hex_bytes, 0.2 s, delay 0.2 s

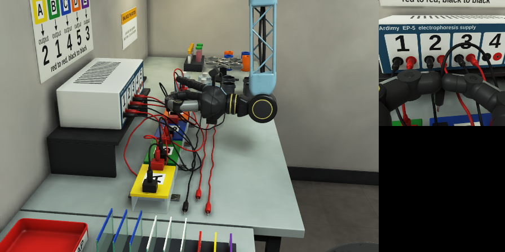R -58 379 1084, -98 1 20, 20 4 98, 0, tips 0 -12 156, 30 123 158, 0 9 158, -30 118 163. Base. Camera 550, 1 39 92, 100 -2 0

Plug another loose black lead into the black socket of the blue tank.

7D68068007F78007FCFFF800800800800800800800800800800800800800800800
